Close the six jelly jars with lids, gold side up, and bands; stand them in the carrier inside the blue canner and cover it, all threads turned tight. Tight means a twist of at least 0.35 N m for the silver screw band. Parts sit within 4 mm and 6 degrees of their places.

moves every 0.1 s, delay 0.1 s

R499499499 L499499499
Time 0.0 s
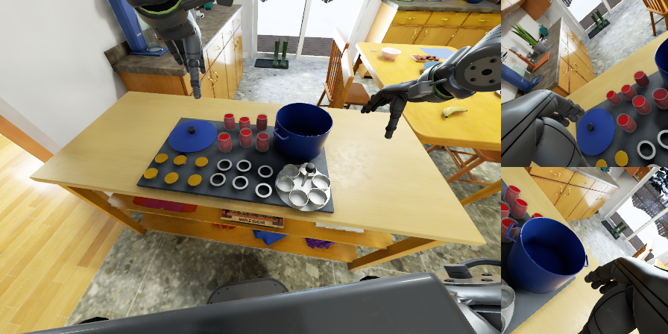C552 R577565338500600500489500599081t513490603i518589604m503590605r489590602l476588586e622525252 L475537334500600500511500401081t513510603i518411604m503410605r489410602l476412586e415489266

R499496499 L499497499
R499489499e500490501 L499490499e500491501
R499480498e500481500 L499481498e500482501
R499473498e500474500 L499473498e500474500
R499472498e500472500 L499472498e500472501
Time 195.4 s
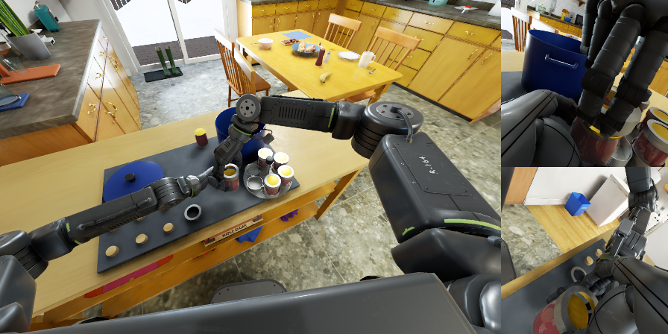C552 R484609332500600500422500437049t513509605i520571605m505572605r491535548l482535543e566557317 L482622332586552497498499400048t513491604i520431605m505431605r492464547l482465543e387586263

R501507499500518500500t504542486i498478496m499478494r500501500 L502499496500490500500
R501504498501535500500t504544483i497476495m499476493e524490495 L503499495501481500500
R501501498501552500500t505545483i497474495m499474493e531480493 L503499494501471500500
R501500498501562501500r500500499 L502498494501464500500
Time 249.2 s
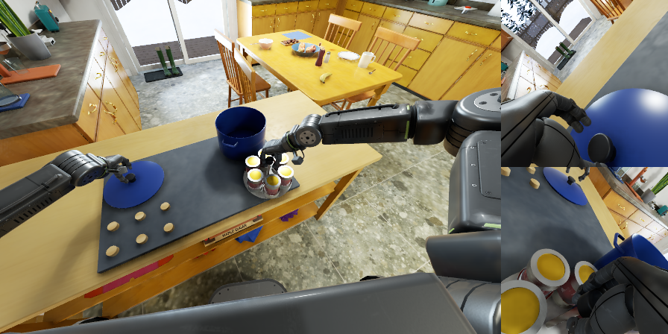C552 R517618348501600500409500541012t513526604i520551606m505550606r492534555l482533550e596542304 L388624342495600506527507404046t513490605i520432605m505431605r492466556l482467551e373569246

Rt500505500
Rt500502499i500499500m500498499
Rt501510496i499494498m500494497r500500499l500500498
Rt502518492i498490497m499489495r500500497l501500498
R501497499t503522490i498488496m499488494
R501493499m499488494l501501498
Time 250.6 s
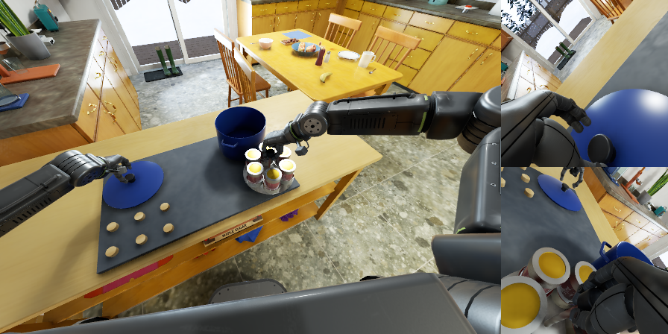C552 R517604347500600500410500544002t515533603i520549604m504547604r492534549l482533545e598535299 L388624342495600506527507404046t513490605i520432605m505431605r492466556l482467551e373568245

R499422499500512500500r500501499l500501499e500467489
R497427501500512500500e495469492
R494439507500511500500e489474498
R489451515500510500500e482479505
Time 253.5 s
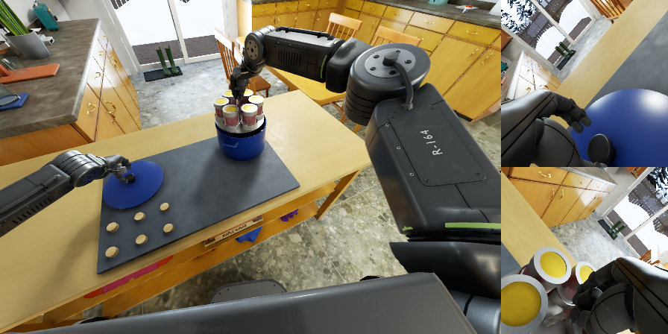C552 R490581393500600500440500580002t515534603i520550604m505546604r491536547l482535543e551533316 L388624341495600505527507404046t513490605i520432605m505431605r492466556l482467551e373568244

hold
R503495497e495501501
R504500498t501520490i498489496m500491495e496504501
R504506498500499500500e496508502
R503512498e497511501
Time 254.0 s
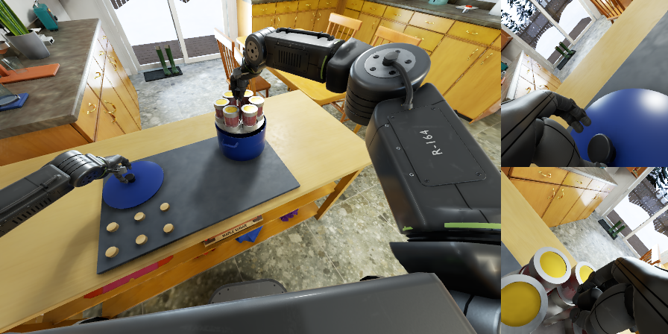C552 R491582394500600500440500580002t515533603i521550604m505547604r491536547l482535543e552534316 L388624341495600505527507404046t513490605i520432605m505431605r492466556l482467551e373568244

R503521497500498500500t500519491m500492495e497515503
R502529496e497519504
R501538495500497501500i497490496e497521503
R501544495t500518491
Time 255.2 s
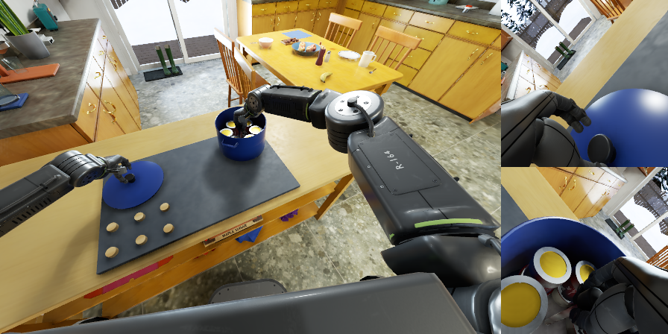C552 R491617393500600500437500577003t515533603i520550604m504547604r491536547l482535543e550552318 L388624341495600506527507404046t513490605i520432605m505431605r492466556l482467551e373568244

R501498496500499500500t500499500i500501500 L502513499
Rt500498500i500501500m501502500 L501519499t500497500i500503500m500503500
Rt500498500i500501500m501502500 L501518499t500492500i500508500m500508500
Rt499494500i500505500m501507500r500500501l500500501 L501515499t500488500i500512500m500512500
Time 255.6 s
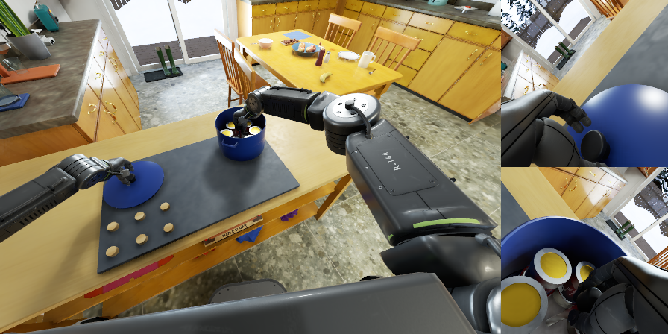C552 R490617394500600500436500577009t516530603i521553605m505550605r491536547l482535543e549553318 L388629342495600506527507404040t513487605i520434606m505434605r492466556l482467551e374571246

Rt498486501i500513500m500514500r500499504 Lt500488500i500512500m500512500
Rt498485501i499515500m500518500r500499503l500499503 L501504499t500497499i500502499m500501499l500500499
Rt498488501i499508500m500512500r500499506l501498505 Lt501493497i499502498m500502498r500500498l500500498
Rm500504500 Lt501485495i499505498m499504497
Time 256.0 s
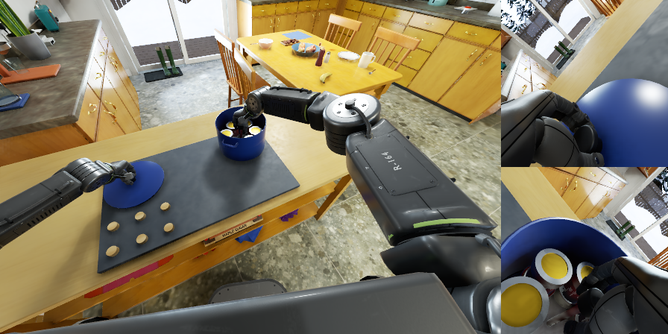C552 R491617394500600500436500577038t514516604i520567605m506567605r491534551l482534545e549553319 L388632342495600506527507404024t513478604i520442605m505441605r492466555l482467550e374572247

Rl500500503 Lt502481494i499508498m499508497r500500497l501500498
Rr500500502l500500501 Lt501484495i499508498l501499498
Rl500500501 Lt501483494i499512497m500510497r500500498
Li499513497m500511497r500500498l500500498
Rl500500501 Lt501483494r500500498l500500498
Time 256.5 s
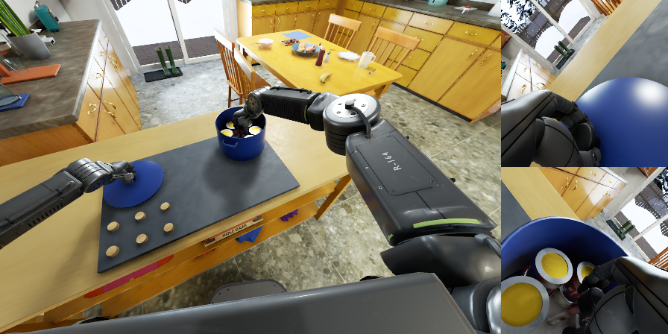C552 R491617394500600500436500577040t513513604i520566605m506566605r491534555l482533549e549553318 L388632342495600505527507404017t513473603i520444604m505444604r492466552l482466547e374572246

Lt501482494r500500498
R502499499 L502497499
R501499500l501500501 Lt502481493r500500498l500500498
hold
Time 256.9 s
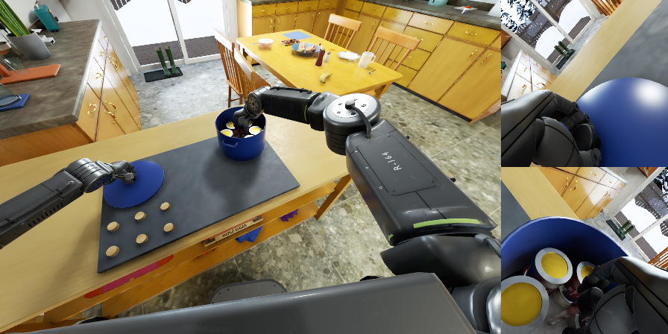C552 R491617394500600500436500577040t513513604i520566605m506566605r491534555l482533550e549553318 L388632342495600506527507404017t513474603i520445605m505444604r492466550l482466545e374572246

R501499499
Lm500510496r500499498l500499499
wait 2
Rt500505500i500495500m500496500
R501499499
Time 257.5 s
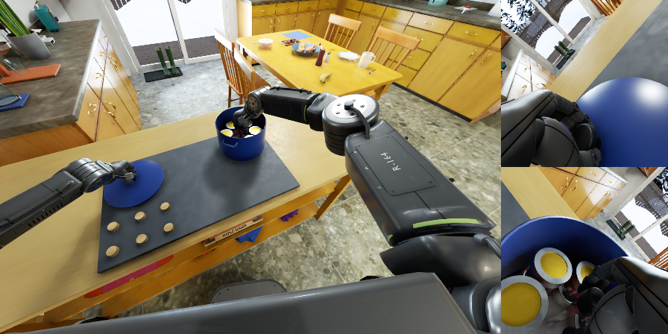C552 R491617394500600500436500577039t513514604i520565605m506566605r491534555l482533550e549553318 L388632342495600506527507404017t513474603i520445605m505444604r492465547l482465543e374572246

Ri500495500m500496500 Lr500499500
Rt500504500i500496500m500496500
R501499498t500503500i500496500m500496500
Rt499504500i500496500m500496500
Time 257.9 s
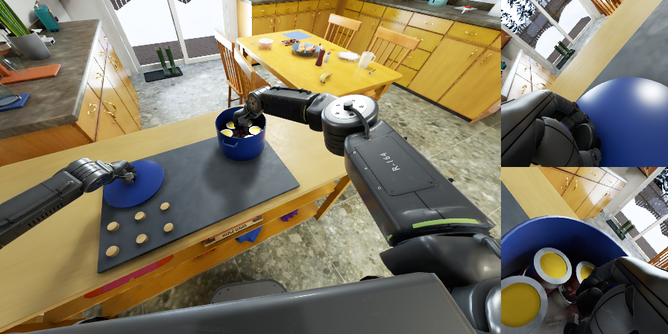C552 R491617394500600500436500577028t513519604i520559605m506560605r491534555l482533550e549554318 L388632342495600506527507404017t513474603i520445605m505444604r492465547l482465543e374572246

Rt499504500i500496500m500496500
Rt500504500i500496500m500496500
Rt500504500i500496500m500496500
Rt500504500i500496500m500496500
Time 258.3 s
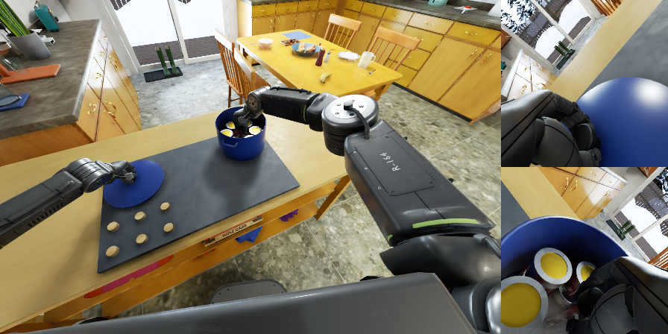C552 R491617394500600500436500577019t513524604i520554605m505556605r491534555l482533550e549554318 L388632342495600506527507404017t513474603i520445605m505444604r492464547l482465543e374572246

Rt500504500i500496500m500496500
Rt500504500i500496500m500496500
Rt500504500i500501500m500496501
Rt500504500i500501500m500496501
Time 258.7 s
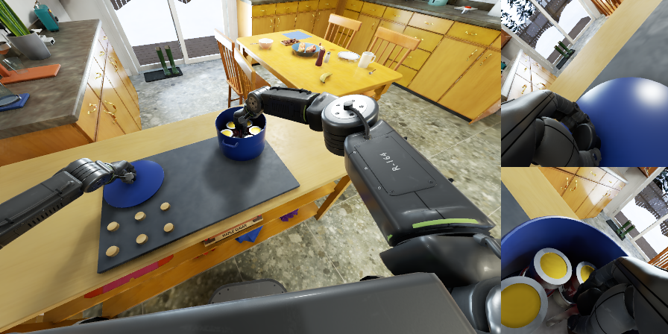C552 R491617394500600500436500577011t513528604i520552606m505551605r491534555l482533550e549554318 L388632342495600506527507404017t513474603i520445605m505444604r492464547l482465543e375572246

Rt500502500i500498500m499500500
Rt501510496i499492498m499496497r500500499l500500499 Li497512496
Rt502517493i498489497m499493496r500500497l500500498
Rt502518492i498489496m500492496
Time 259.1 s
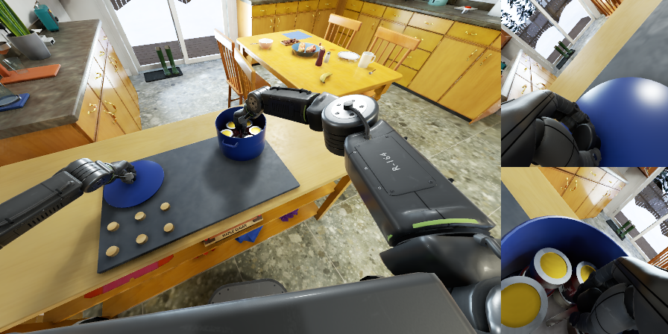C552 R491618394500600500436500577005t513533603i520551605m505549604r491534554l482533549e549554318 L388632342495600506527507404017t513474603i519444605m505444604r492464547l482465543e374572246

Ri498489496m500493497l501500498
Rr500500498l501500498
Rr500500498
Rt501515494r500500498l500500498
Lt501482494
Rm500495498r500500498l500500498 L501498499
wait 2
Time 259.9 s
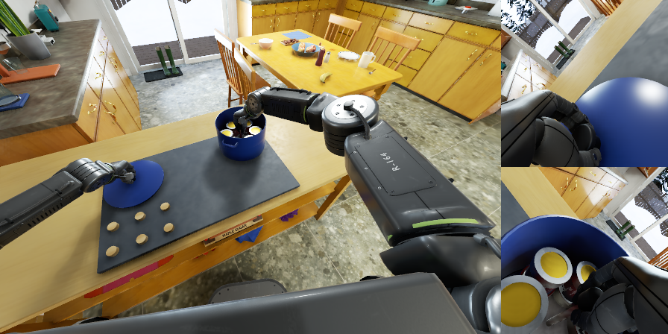C552 R491618394500600500436500577003t513533603i520550605m505547604r492534549l482533544e549554318 L388632342495600506527507404017t513474603i519445605m505445604r492464547l482465543e374572246

Rm500496498r500501498l500501499
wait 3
R501496498r500501499l500501499
R501494498
R501490498
R501486498t501517493i498489496
R501483498t501520491i497487495m500494497r500501500
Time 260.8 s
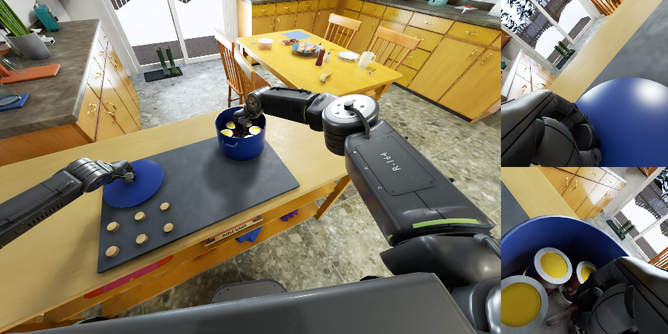C552 R491617394500600500436500577003t513533603i520550605m505547604r492536547l482535543e549553318 L388632342495600505527507404017t513474603i519445605m505445604r492464547l482465543e374572246

R501481498t502523489i497486495m500493497
R501481496t503524488m500490495
R501484496
R501481496
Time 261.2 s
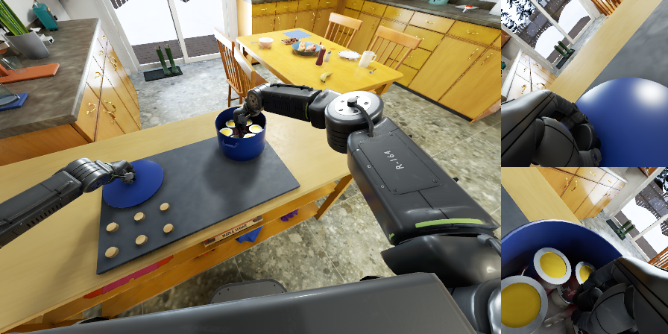C552 R491615393500600500436500577003t513533603i520550605m505547604r492536547l482535543e550551317 L388632341495600505527507404017t513474603i519445605m505445604r492464547l482465543e374571245

Re497493500
hold
hold
Lt500482494i499512496m500511495
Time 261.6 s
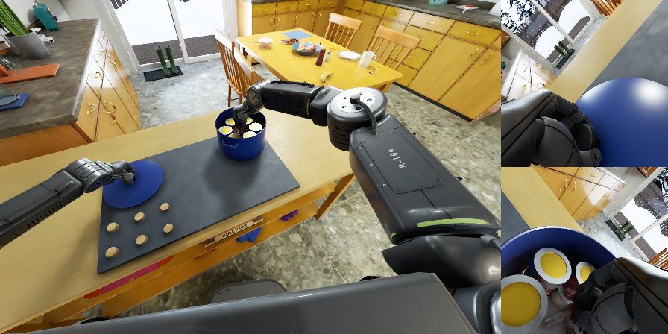C552 R490613393500600500436500577003t513533603i521550605m505547604r492536547l482535543e550550317 L388632341495600505527507404017t513474603i519445605m505445604r492464547l482465543e374572245

hold
R502494497
R502496497
R502500498
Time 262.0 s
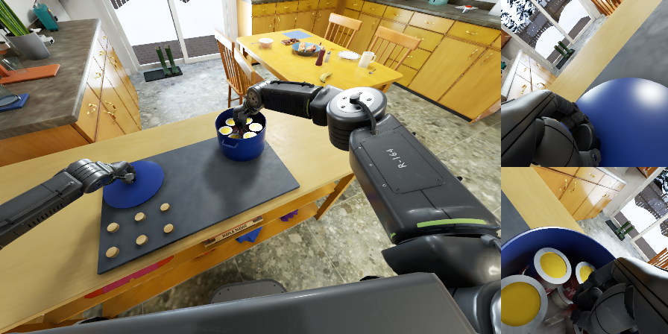C552 R491613393500600500436500577003t513533603i521550605m505547604r492536547l482535543e550550317 L388633341495600505527507404017t512474603i519445604m505445604r492464547l482465543e374572245

R502503499
R502505499
R501504499500499501500
R501507499t501512495i498492498m500495498
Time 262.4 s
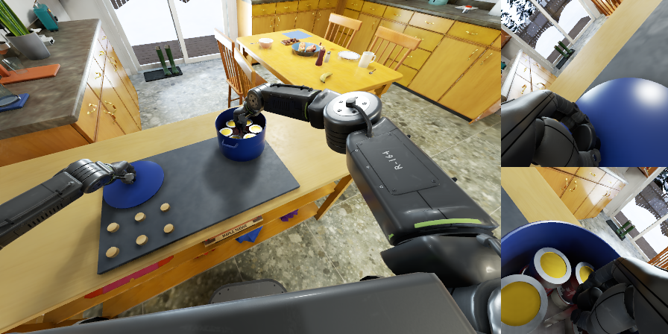C552 R491617394500600500436500577003t513533603i521550605m505547604r492536547l482535543e549553317 L388633341495600505527507404017t512474603i519445604m505445604r492464547l482465543e374572245

R501503498t500501500i500499500m500500501
Rt500499500i500501500m500501500
Ri500501500m500502500
Rt500499499i500501499m500502499
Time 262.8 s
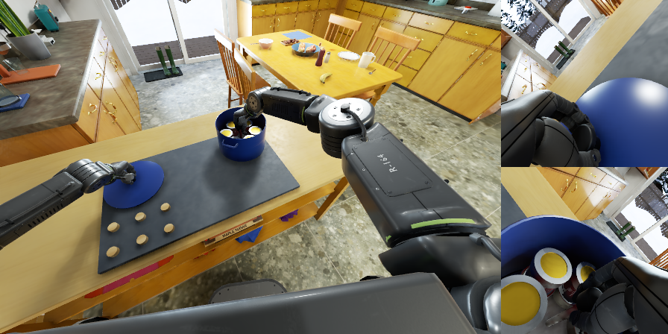C552 R491618395500600500435500576007t513531604i521553606m505548605r492536547l482535543e547555318 L388632342495600506527507404017t512474603i519445604m505445604r492464547l482465543e375572246

Rt500498500i500502500m500503500
Rt499489500i500508499m500511500r500498502l500499502
Rt499484501i499515500m500519501r500499503l501498503
Rt499485501i499512500m501517501r500498506l501498505
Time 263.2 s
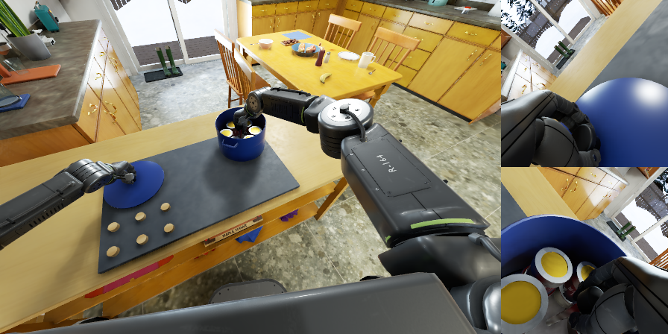C552 R490618395500600500435500576018t513526604i521558605m505555604r492535548l482535544e547556318 L388633342495600506527507404017t512474603i519445604m505445604r492464547l482465543e375572246

Ri499505500m500508500l500499502
Rm500501500r500500503l500500501
Rr500500502l500500501
Rr500500502
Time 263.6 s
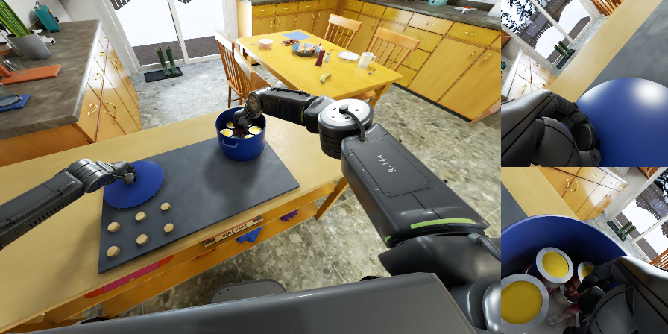C552 R490618395500600500435500576040t512513605i520566605m505566605r492534554l482533547e547556318 L388633342495600506527507404017t512474603i519445604m505445604r492464547l482465543e375572246

hold
Rl500500501
R502495498l500500501 L501495499t501483495m500510496
R502489498l500500501 L501491499
R502477498l500500501 L501482499
R502462498500499500500 L501472499
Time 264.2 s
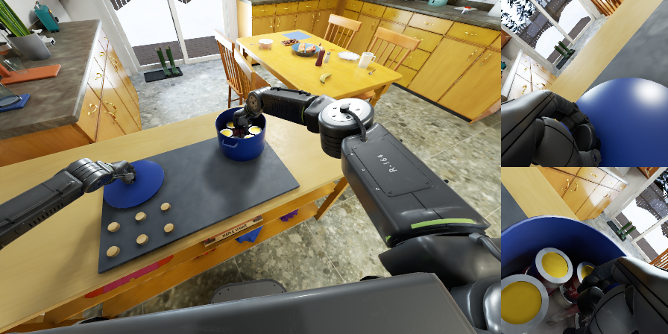C552 R491617395500600500435500576040t512513605i520566605m505566605r492534555l482533549e548554318 L388631342495600506526507404017t512474603i519445604m505445604r492464547l482465543e374571246

R506451493500498500500t500494500i500506500m500505500e514469500 L501459499500501500500
R515446486500497500500t500489500i500511500m500511500 L502445499500502500500t502484495i499510497m500509496
R526453475500495500500t500487500i500512500m500512500 L505435501500503500500
R539467464500494500500 L510429503500504500500e497481506
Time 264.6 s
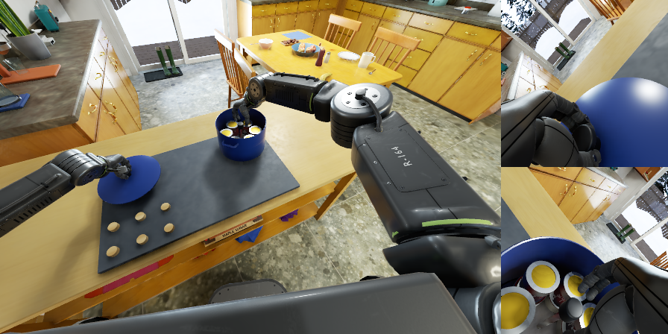C552 R493603393500600500434500575054t512507605i520573605m505573605r492534555l482533549e556543318 L388619342495600506526507404017t512475604i520445604m505445604r492464547l482465543e373566245

R548480455500494500500 L520433508500505500500e500485514
R553491450500493500500 L532442515500506500500
R554495447499493500500e568482474 L545456522500506500500
R554497447499493500500e566489470 L556470528500507500500
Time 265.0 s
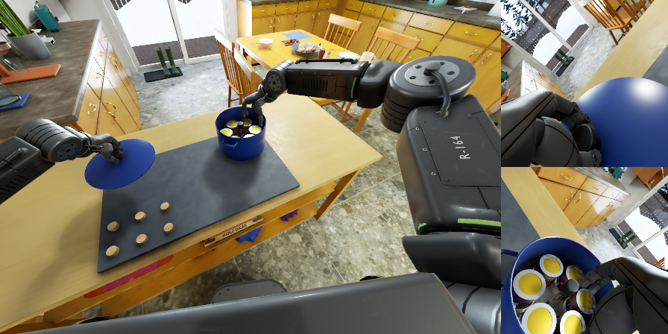C552 R506596381500600501429499570066t512500605i520578605m505578605r492534555l482533549e577534312 L394599345495600506521507402017t513475604i520445604m505445604r492464547l482465543e373563251

R553498448499493500500e561491467 L563482532500507500500
R551499450499494500500 L567491534501507500500e527505556
R544499457499495500500 L570495535501506500500e528497554
R534500466 L570497535501506500500e532490555
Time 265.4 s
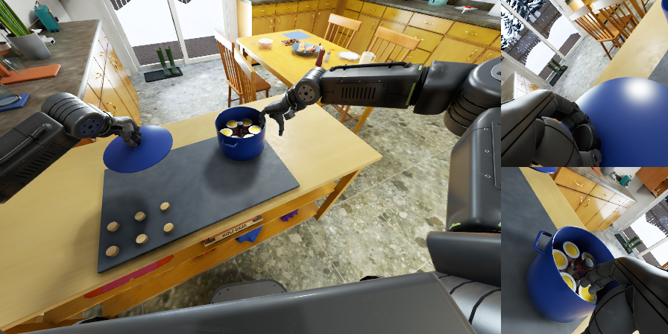C552 R521595366500600501424499565066t512499605i520578605m505578605r492534555l482533549e595532301 L412594355496600506514506401017t513475604i520445604m505445604r492464547l482465543e380565267

R523500477499498500500 L570497535501506501500e535488553
L569498535501507501500e540491552
L569499535501507500500e544490550
L569499535500507500500e548487548
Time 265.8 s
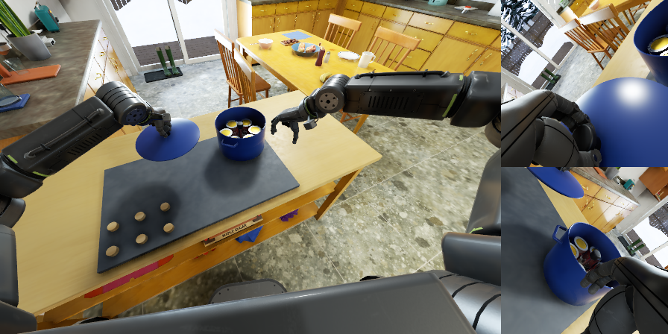C552 R528595359500600501423499564066t512499605i520578605m505578605r492534555l482533549e601532297 L434594366496600506507507400017t513475604i520445604m505445604r492464547l482465543e391562283

L569498535500506500500
L569498535501506500500
L569498535501506500500
L569498535501507500500
